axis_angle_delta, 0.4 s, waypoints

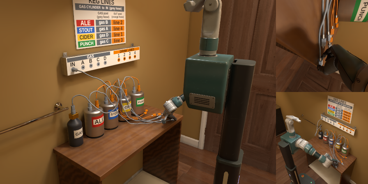R 348 -468 14, -36 -66 -66, 92 -35 -16, 13, tips 15 27 124, 15 66 125, 7 44 74, -10 40 66, -21 39 59. Base. Camera -152 961 727, 46 -83 -32, -87 -49 1

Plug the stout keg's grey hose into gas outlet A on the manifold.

position: -0.2 0.2 -0.5; rotation: 0.76 0.65 0.08 1.1; gripper: 0.5; thumb: 0.0 0.6 0.0; index: 0.1 -0.7 0.1; middle: 0.0 0.0 -0.1; ring: 0.0 0.0 0.0; little: 0.0 0.0 -0.1
